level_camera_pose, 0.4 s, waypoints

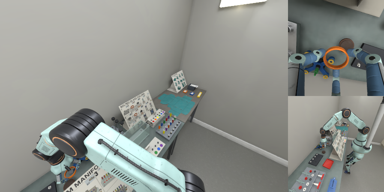R -445 693 248, 0 100 0, -84 0 -54, 54, tips 0 -35 147, 30 19 147, -29 17 146. Base. Camera 804, 0 53 85, 100 0 0
R389673312500600500416500446054t500500500i500500500m500500500 B500500500

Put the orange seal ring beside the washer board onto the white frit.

R407649339500600500408500462039t500507498i492493497m507496498
